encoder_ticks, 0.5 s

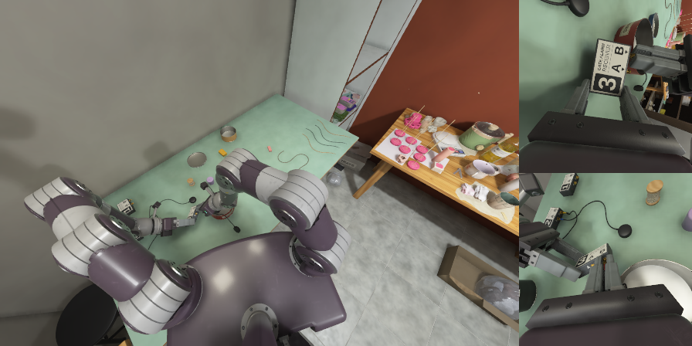R joints -38 36 54 79 147 38 27, 393 168 78, 30 66 -69, 77 -59 -24, 8. L joints 39 62 17 103 63 47 64, 346 232 50, 13 -74 -66, -30 -67 68, 54. Torso joints 876. Base. Camera 12 -16 842, 54 -15 -83, -26 -97 0
1614,2463,2667,2943,3716,2478,2355,8,2489,2756,2239,3220,2761,2586,2772,54,876,0,0,2048

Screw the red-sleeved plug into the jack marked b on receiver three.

1612,2509,2579,3013,3744,2501,3045,0,2490,2756,2238,3220,2758,2587,2771,45,876,0,0,2048
